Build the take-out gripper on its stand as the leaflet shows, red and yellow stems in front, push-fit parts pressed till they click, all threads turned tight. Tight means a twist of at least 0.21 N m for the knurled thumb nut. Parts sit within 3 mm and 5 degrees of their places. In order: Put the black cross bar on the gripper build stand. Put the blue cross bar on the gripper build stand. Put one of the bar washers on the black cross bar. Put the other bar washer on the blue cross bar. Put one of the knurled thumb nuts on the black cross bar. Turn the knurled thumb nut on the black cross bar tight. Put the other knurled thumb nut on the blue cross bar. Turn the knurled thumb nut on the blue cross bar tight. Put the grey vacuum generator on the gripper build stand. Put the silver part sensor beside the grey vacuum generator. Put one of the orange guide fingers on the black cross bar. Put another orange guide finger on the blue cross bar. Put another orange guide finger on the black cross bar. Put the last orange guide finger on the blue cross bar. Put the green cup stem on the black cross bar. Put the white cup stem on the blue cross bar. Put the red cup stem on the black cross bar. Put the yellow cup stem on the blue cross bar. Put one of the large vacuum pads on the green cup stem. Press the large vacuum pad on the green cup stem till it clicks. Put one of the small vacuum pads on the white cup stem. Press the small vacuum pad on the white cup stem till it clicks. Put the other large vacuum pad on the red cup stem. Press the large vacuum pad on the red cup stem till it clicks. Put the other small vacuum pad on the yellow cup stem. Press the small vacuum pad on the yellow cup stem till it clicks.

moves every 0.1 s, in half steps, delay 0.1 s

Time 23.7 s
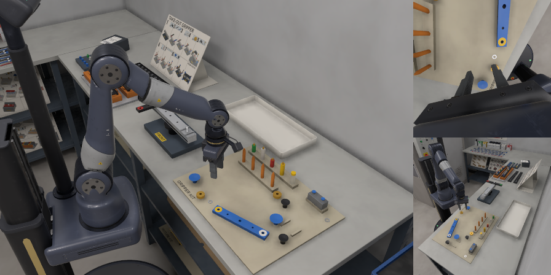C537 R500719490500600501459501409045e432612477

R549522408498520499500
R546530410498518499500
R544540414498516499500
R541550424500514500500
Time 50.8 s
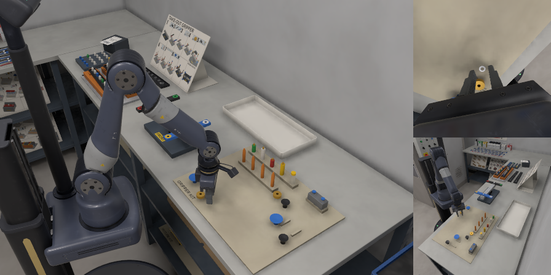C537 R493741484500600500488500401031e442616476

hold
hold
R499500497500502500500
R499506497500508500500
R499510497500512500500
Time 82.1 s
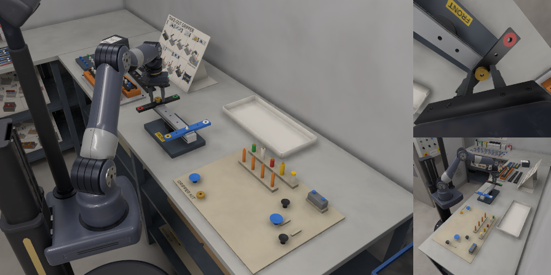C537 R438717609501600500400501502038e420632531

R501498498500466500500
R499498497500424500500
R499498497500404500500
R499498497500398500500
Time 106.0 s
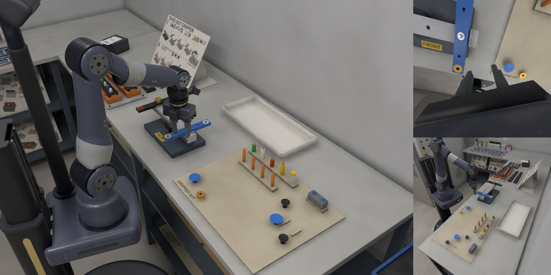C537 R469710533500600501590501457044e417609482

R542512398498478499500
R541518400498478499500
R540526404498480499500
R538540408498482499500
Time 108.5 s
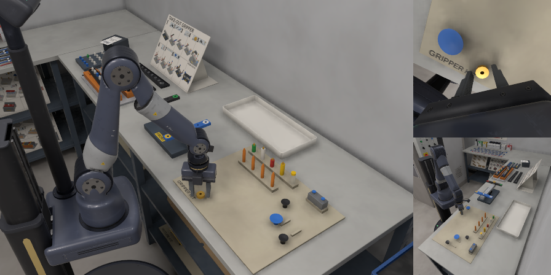C537 R484743490500600500599500488044e439614479

hold
hold
R501500498500500500460
R501500498500500500460
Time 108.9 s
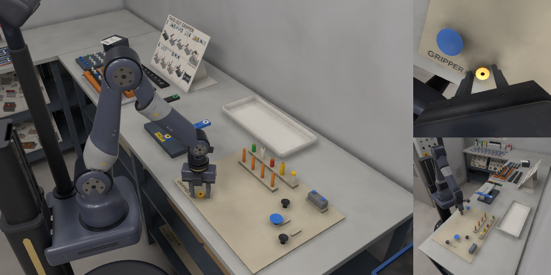C537 R484743490500600500599500488044e440615479

R500498500500500500461
R498498499
hold
hold
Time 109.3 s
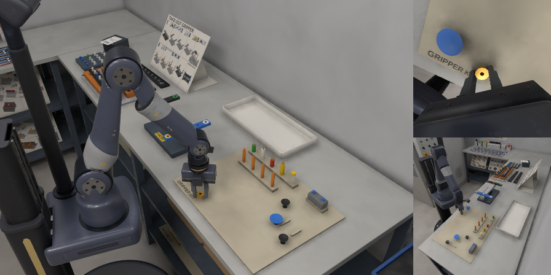C537 R484743490500600500599500488029e440615479

R500494500
R500482500
R498466510500496500500
R494450528500492500500
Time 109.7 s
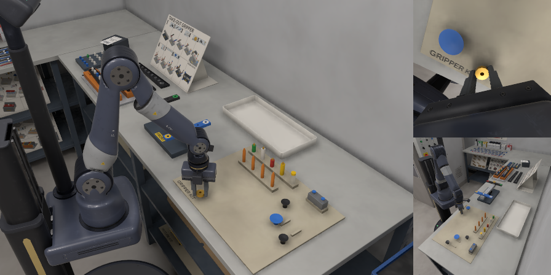C537 R484741490500600500599500488029e438614479

R489442551500484500500
R484442573500474500500
R484446586502466501500
R483452588502464501500
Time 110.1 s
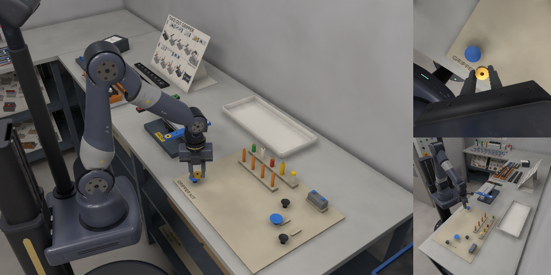C537 R482729503500600499600500503029e428611480

R484458586502464501500
R483464581502464501500
R483464581502462501500
R483466581500462500500
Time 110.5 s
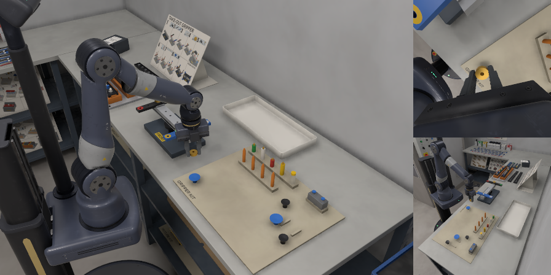C537 R478720521500600500595500531029e423610483

R484466586500462500500
R483466588502464501500
R482468590502466501500
R481474592502470501500
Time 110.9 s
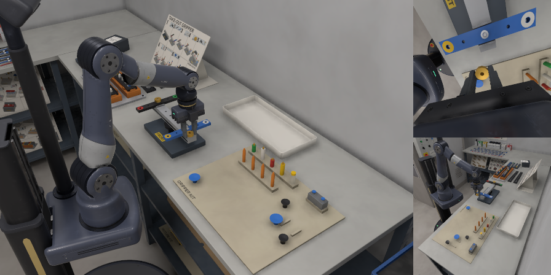C537 R475712541500600500583500556029e423611488

R485488576502478501500
R488508553502486501500
R493516529
R498508510
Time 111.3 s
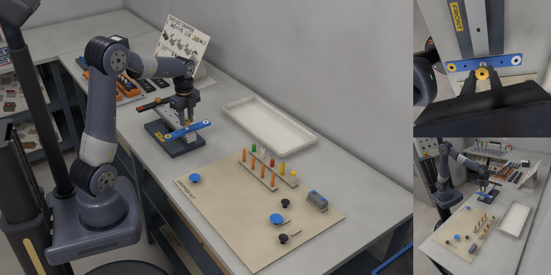C537 R471711556500600500573500568029e426614496

R500500500500500500500
hold
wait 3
R500496496
hold
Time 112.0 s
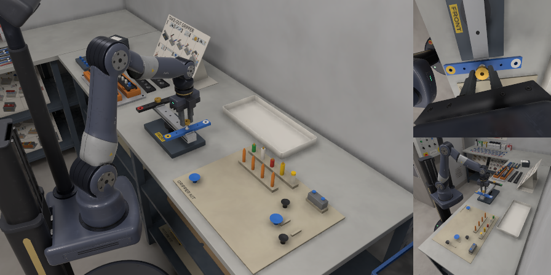C537 R471712557500600500573500568029e426614498

hold
hold
R500504500
R500510500
R500512500500478500500
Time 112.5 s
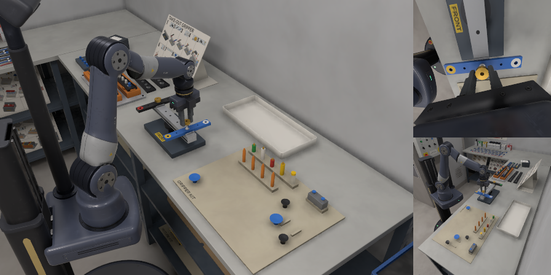C537 R471712556500600500573500568029e426614498

R500506500501440498500
R499504497501414498500
R499502497500408500500
R499502497500408500500
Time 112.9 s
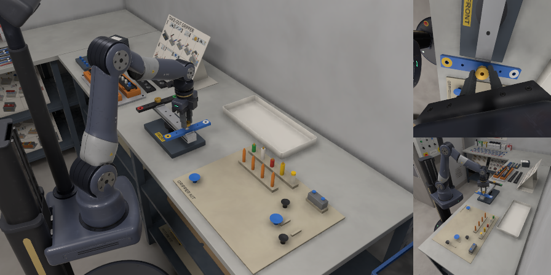C537 R472714557500600500549500587029e427615499

R501502498500406500500
R501502498500408500500
R501502498500454500500
R498502499502532501500
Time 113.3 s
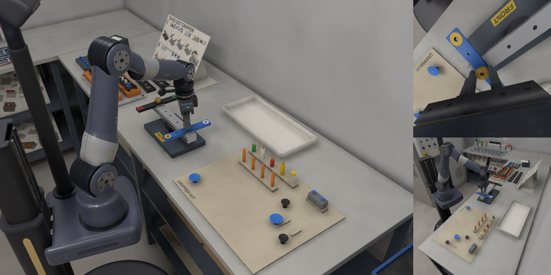C537 R472715557500600499472501596029e427615499

R498502499502578501500
R499502497500588500500
R500504500500592500500
R500502500500590500500
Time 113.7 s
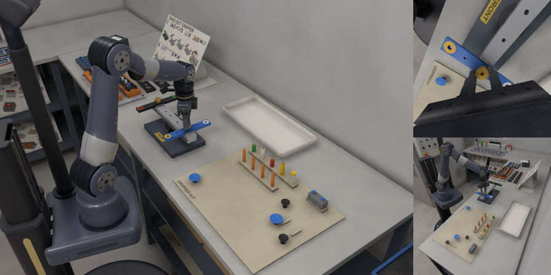C537 R471716557500600500515500599029e427615499

R500502500500590500500
R500502500500592500500
R500502500502590501500
R500502500502590501500
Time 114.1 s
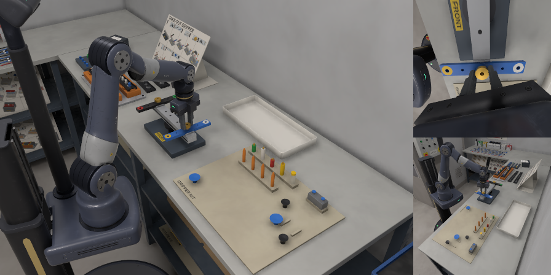C537 R472716556500600500568500573029e427615499

R500502500500590500500
R500502500500590500500
R498502499502592501500
R498502499502590501500
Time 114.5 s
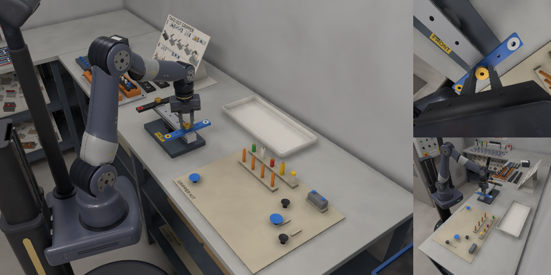C537 R472716556500600500600500503029e427615499

R498502499499590502500
R498502499499590502500
R498502499502592501500
R498502499502590501500
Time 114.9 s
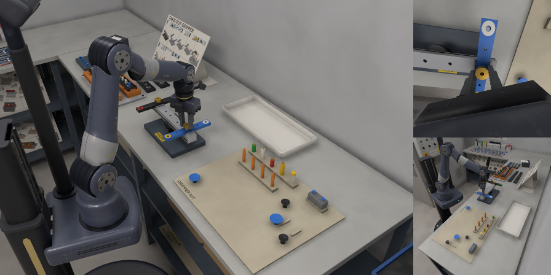C537 R472716556500600499579499439029e427615499

R498502499501590503500
R498502499501590503500
R498502499502590501500
R498502499502590501500
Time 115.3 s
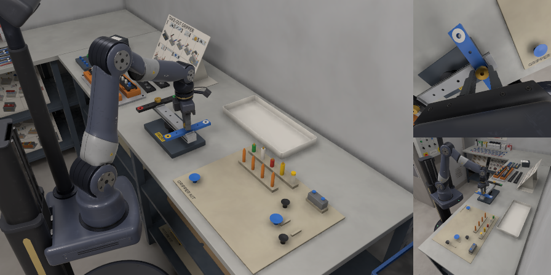C537 R472716556500600499522499402029e427615499

R498502499502590501500
R498502499502592501500
R498502499502592501500
R498502499502590501500
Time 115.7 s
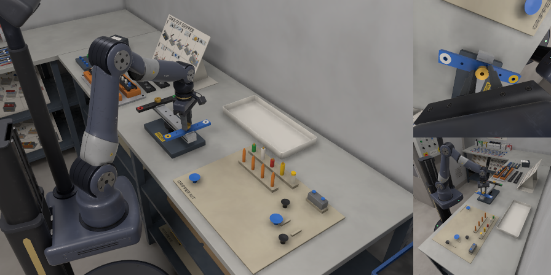C537 R472716556501600499463500407029e427615499

R500502500502592501500
R500502500502592501500
R500502500502590501500
R500502500502590501500
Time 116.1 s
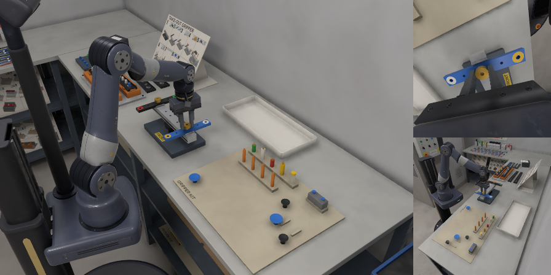C537 R472716556500600499408500461029e427615499

R500502500502590501500
R500502500502590501500
R500502500502574501500
R500502500500536500500
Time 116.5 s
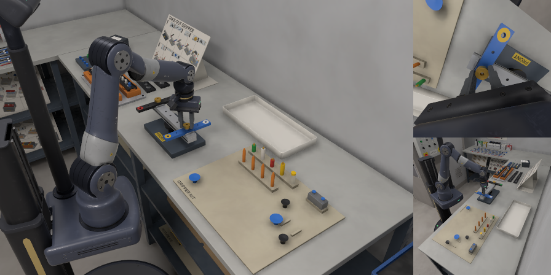C537 R472716556500600500402500520029e427615499

hold
hold
R501498498500500500500
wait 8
R501498498500500500510
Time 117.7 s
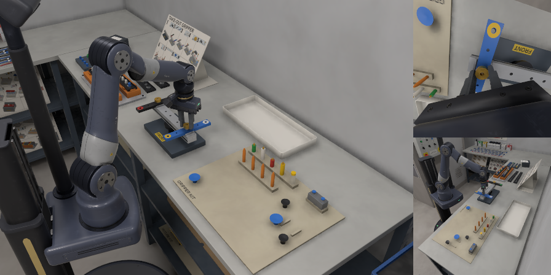C537 R472716556500600500410500544029e427615499

R501498498500500500509
R499500497
hold
R499500497500476500500
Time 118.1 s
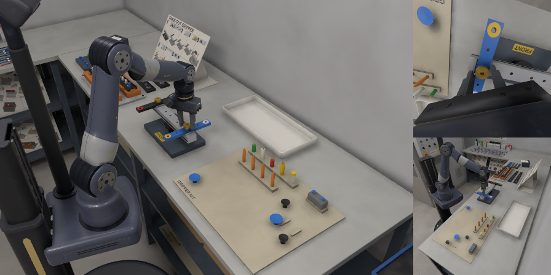C537 R472716556500600500410500544038e427615499

R498502499502434501500
R498502499502406501500
R501500498501398498500
R501498498501398498500
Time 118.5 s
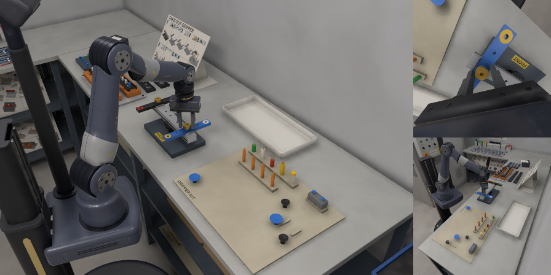C537 R471717557500600500400500503038e428615499

R498498499500398500500
R499500497500398500500
R499500497500398500500
R501498498500398500500
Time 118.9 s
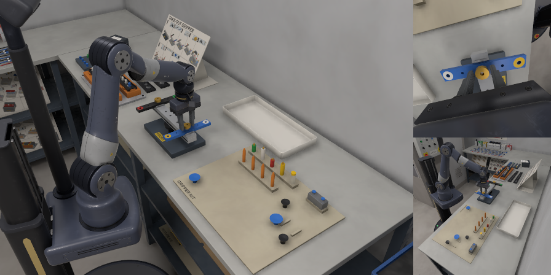C537 R471717557500600500427500432038e428615500

R501498498501396498500
R499500497501396498500
R499498497500398500500
R501498498500400500500
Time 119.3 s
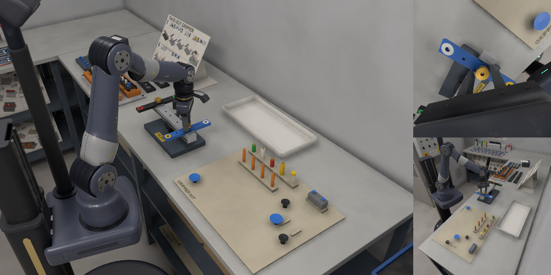C537 R471717557500600500497500400038e427615499

R501500498500398500500
R499500497500398500500
R499498497500396500500
R499498497501396498500
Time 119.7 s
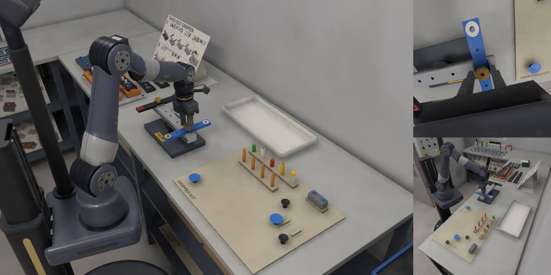C537 R471717557500600500567500426038e428615500

R501498498501398498500
R501498498500396500500
R501500498500398500500
R499500497501396498500
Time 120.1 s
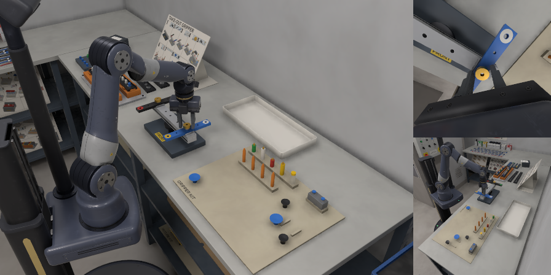C537 R472716557500600500600500495038e428615499

R499498497501400498500
R498498499500398500500
R501500498500398500500
R501500498501398498500
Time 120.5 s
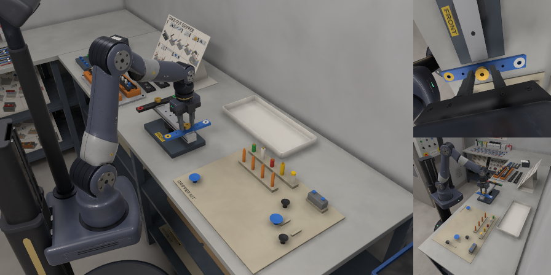C537 R471716557500600500574500568038e427615499

R499498497501396498500
R499498497500398500500
R501498498500398500500
R501498498501398498500
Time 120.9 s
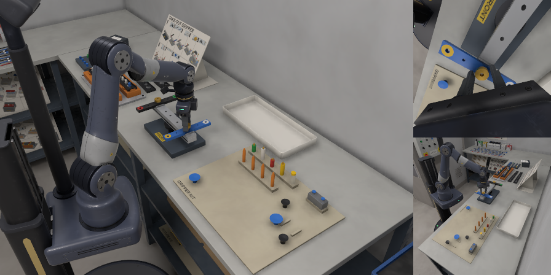C537 R471717557500600500504500600038e428615500

R499498497501398498500
R499500497500420500500
R499500497500462500500
R501498498500492500500
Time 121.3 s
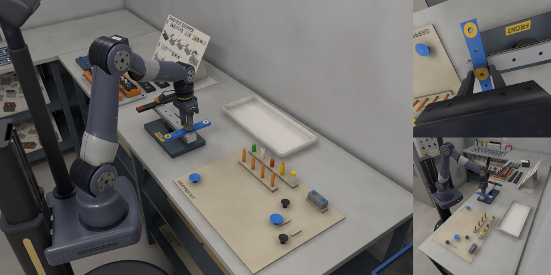C537 R471717557500600500438500578038e428615500

hold
hold
R499500497500500500462
hold
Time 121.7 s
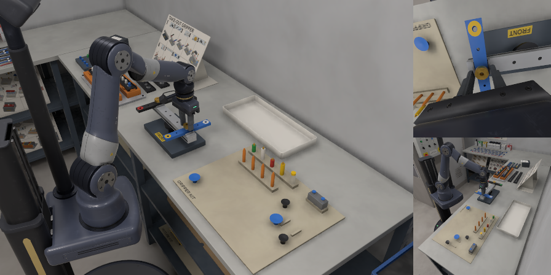C537 R472716557500600500435500576038e428615500

hold
hold
hold
hold
R498498499502524501500
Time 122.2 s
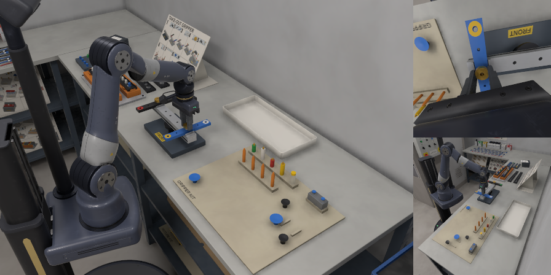C537 R472717557500600500435500576027e428615500

R498498499502566501500
R498498499500592500500
R498498499500602500500
R498498499502604501500
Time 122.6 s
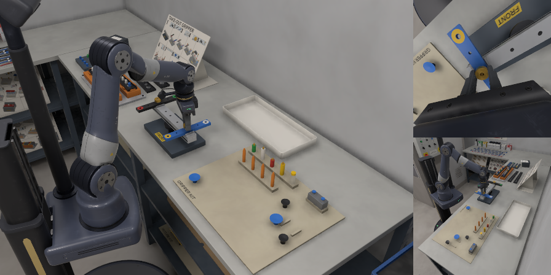C537 R472717556500600500481500598027e428615500

R498498499502604501500
R498498499500604500500
R498498499502602501500
R498498499502604501500
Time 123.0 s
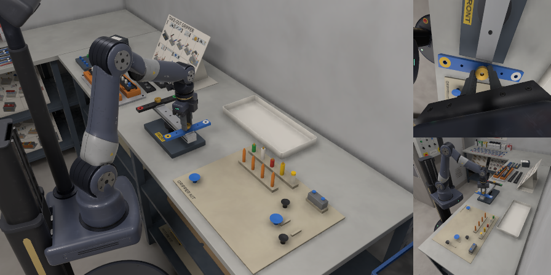C537 R472717556500600500555500583027e427615500

R498498499502604501500
R498498499502604501500
R499498502502604501500
R499498502502602501500
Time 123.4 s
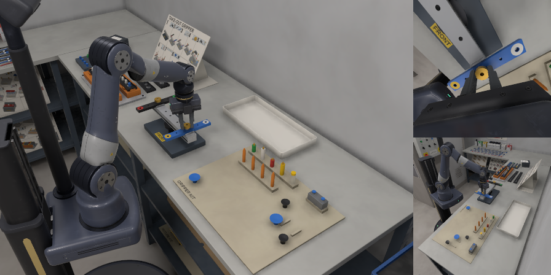C537 R472717556501600500598500519027e427615499

R499498502502602501500
R500498500502602501500
R500498500502602501500
R500498500502602501500
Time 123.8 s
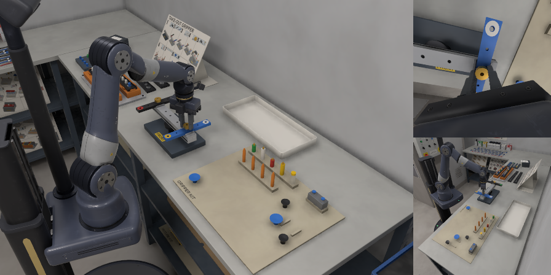C537 R472717556500600499584499445027e427615500

R500500500502604501500
R500500500502604501500
R500500500502602501500
R500500500502602501500
